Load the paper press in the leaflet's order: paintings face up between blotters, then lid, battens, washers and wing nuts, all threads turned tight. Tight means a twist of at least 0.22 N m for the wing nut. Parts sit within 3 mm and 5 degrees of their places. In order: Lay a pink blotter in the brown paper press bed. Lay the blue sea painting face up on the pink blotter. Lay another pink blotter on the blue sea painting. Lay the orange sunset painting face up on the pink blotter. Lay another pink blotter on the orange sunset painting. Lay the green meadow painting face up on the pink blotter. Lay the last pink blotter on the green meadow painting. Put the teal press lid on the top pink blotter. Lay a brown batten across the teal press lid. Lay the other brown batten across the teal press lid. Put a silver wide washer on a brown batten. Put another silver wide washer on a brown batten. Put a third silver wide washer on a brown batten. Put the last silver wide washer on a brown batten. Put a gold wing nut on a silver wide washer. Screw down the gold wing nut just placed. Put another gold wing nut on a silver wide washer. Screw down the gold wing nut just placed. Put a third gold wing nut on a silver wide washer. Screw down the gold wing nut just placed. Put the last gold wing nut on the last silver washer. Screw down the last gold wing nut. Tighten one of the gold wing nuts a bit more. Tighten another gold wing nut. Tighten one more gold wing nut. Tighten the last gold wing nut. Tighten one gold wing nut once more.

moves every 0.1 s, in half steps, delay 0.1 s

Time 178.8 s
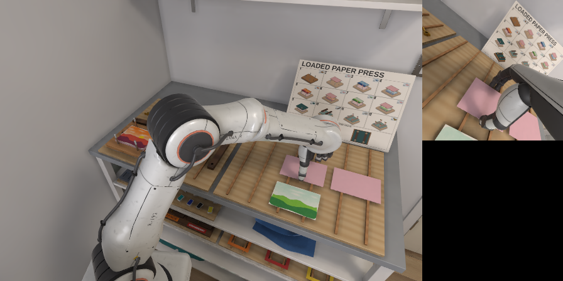C541 R577675415500600500543500590093t521509677i534623678m509624678r486557594l470555585e486567336

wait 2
Rt500503500i500498500m500497500
Rt500505500i500496500m500495500
Rt500505500i500496500m500495500
Rt500505500i500495500m500495500
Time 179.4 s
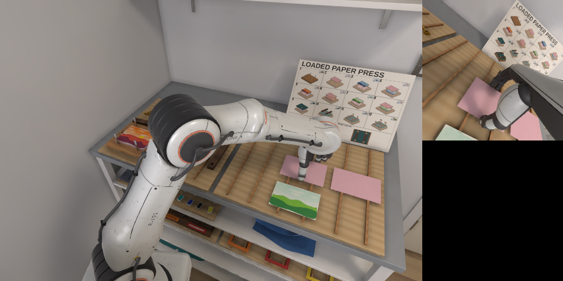C541 R577675415500600501543499590089t521511677i534621678m509622678r486557594l470555585e486567336

Rt500504500i500495500m499500500
Rt500499500i500495500m500501500
Ri500495500
Rt500505500i500498500m500497500r500500499
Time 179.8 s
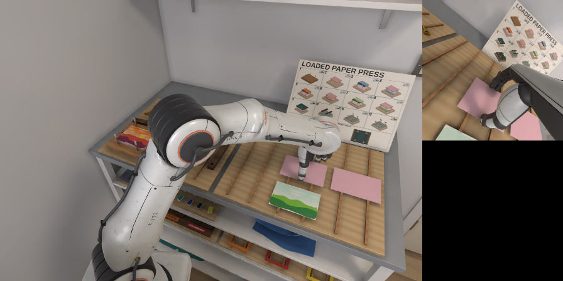C541 R577675415500600501543499590084t521514677i534617678m509620678r486557594l470555585e486567336

Rt501515499i499494499m500493499r500500496l501501497
Rt501523498i499490499m500489498l501501496
Rt502525498i499489499m500489498r500500496l501501496
Rr500500496l501501496
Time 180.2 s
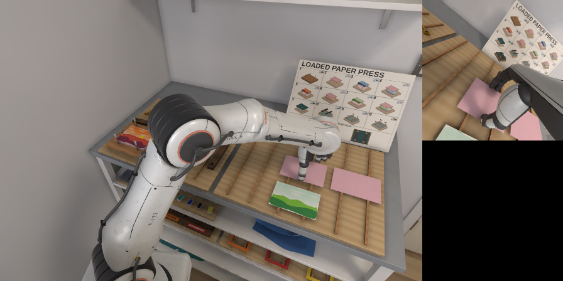C541 R577675415500600501543499590083t521513677i534616678m509620678r486557591l470556582e486567336

Rr500500496
Rr500501496l500501497
Rr500501496l500501497
R497496500
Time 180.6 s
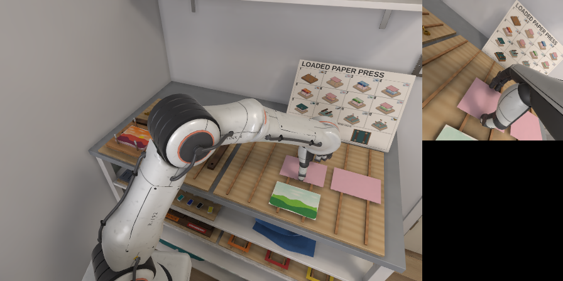C541 R577675415500600501543499590083t521514677i534616678m509620678r486557586l470557577e486567336

R494480500r500501496l500501497
R489462502
R461452510
R432454519r499502498l500501499
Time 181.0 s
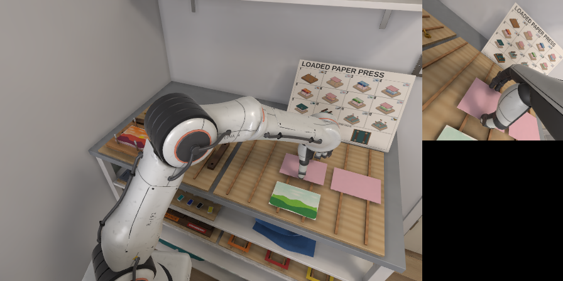C541 R576671416500600501543499590083t520514677i534616678m509620678r486559581l469559574e484565336

R412466524
R402478527
R397486528
R397488528
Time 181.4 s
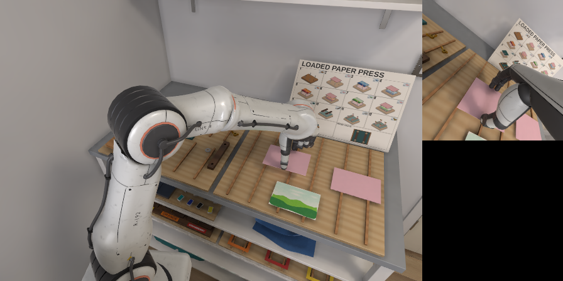C541 R559664421501600501543499590083t520514677i534616678m509620678r486560580l469560573e471559332

R397490528
R396490530
R399490530
R399488530
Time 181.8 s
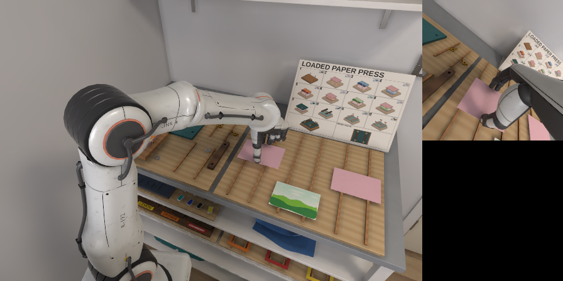C541 R536662427501600501543499590083t520514677i534616678m509620678r486560579l469560573e459556327

R397488528
R397488528501500502500
R397490528
R399490530
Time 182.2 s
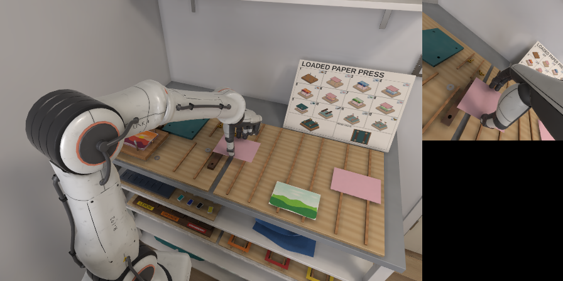C541 R514660433501600501543499590083t520514677i534616678m509620678r486560579l469560573e451554322

R399490530
R397490528
R397490528
R399490530
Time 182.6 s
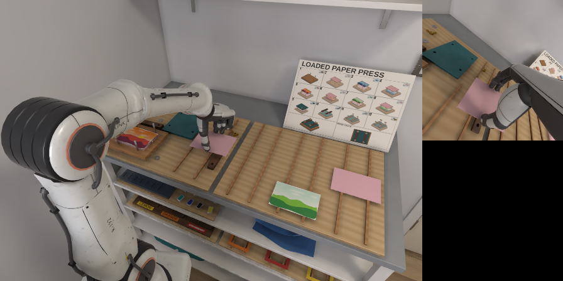C541 R491658440502600501544499590083t520514677i534616678m509620678r486560579l469560573e447554318

R399490530
R399490530
R397490528
R399490527
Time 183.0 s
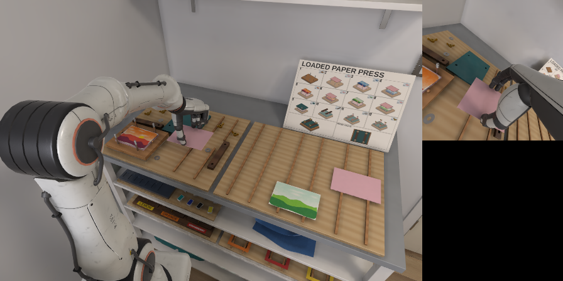C541 R469656447502600501544499590083t520514677i534616678m509620678r486560579l469560573e446554318

R400490529
R400490529
R399490530
R400490529
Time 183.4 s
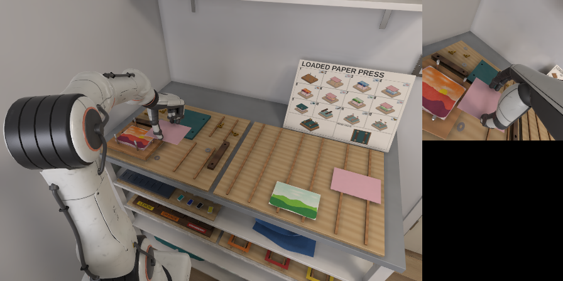C541 R447654453502600501544498590083t520514677i534616678m509620678r486560579l469560573e445554323

R402492527
R402492527501498502500
R410498525
R423506522
